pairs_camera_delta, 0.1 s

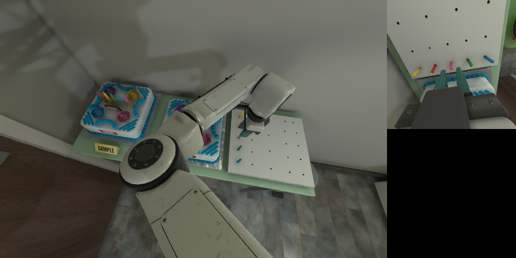R 204 7 556, 0 44 90, -18 88 -43, 24. Base. Head 10 64. Camera 579, 0 -44 -90

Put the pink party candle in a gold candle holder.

position x=+0 y=+4 z=+8 grip=-8 | base forward=+0 left=+0 turn_left=+0.0
